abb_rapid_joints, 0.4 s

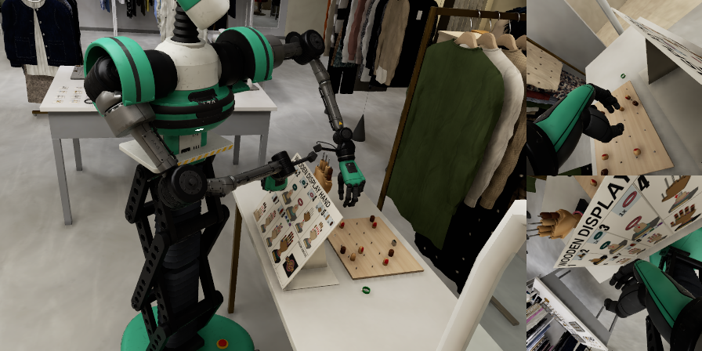R joints 41 -7 -87 80 82 -64 95, 99 292 260, -88 46 -12, 23 18 -96, 28, tips 15 25 124, 21 69 125, 4 68 125, -12 69 122, -28 71 109. L joints 34 98 -84 104 -28 10 96, 304 457 178, 2 4 -100, -89 46 0, 28, tips 15 -25 124, 24 -68 125, 6 -69 125, -10 -40 66, -22 -39 59. Torso joints 453. Base. Camera 909 -697 937, -57 67 -48, 72 69 10
T_ROB_R: MoveAbsJ [40.6,-7.0,-86.8,80.4,81.8,-64.2,95.3], vmax, fine, tool0;
T_ROB_R: g_MoveTo 28.0;
T_ROB_R: Set_thumb [15.0,25.3,124.3];
T_ROB_R: Set_index [21.0,68.5,125.4];
T_ROB_R: Set_middle [4.1,68.1,124.9];
T_ROB_R: Set_ring [-12.4,68.6,121.7];
T_ROB_R: Set_little [-27.6,70.9,109.2];
T_ROB_L: MoveAbsJ [33.8,97.9,-84.4,103.7,-28.1,9.7,96.1], vmax, fine, tool0;
T_ROB_L: g_MoveTo 28.0;
T_ROB_L: Set_thumb [14.7,-25.2,124.1];
T_ROB_L: Set_index [24.1,-68.0,125.2];
T_ROB_L: Set_middle [6.3,-68.5,125.2];
T_ROB_L: Set_ring [-9.8,-40.4,65.9];
T_ROB_L: Set_little [-21.6,-39.3,59.2];
Set_torso [453.1];
Set_base [0.0,0.0,0.0];

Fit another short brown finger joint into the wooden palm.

T_ROB_R: g_MoveTo 28.3;
T_ROB_R: Set_thumb [15.0,25.1,124.3];
T_ROB_R: Set_middle [4.1,68.3,125.3];
T_ROB_R: Set_ring [-12.5,68.6,121.8];
T_ROB_R: Set_little [-27.6,71.3,109.2];
T_ROB_L: MoveAbsJ [36.7,89.4,-82.5,93.0,-32.1,25.8,87.1], vmax, fine, tool0;
T_ROB_L: g_MoveTo 27.9;
T_ROB_L: Set_thumb [14.9,-25.7,124.1];
T_ROB_L: Set_middle [6.3,-68.0,125.2];
T_ROB_L: Set_ring [-9.8,-40.4,66.0];
T_ROB_L: Set_little [-21.2,-39.3,58.4];
